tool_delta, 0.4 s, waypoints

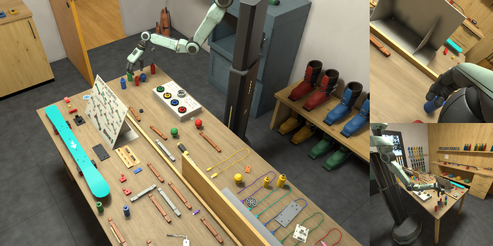R -354 1338 1875, 1 100 0, -79 0 -61, 56, tips 20 18 149, 31 94 150, 8 93 150, -13 49 80. Base. Camera 2298, 0 71 71, 100 0 0

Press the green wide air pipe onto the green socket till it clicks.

R409515501499499520500t500500500i500500500m500500500r500500500 B500500500
